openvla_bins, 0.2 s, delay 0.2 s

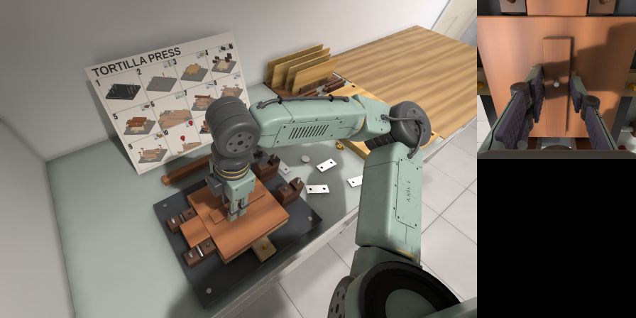R -16 107 536, -3 63 77, -56 -65 51, 32. Base. Camera 1444, 3 -63 -78

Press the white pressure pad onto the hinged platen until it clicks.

129 128 128 128 128 128 89 128 128 128
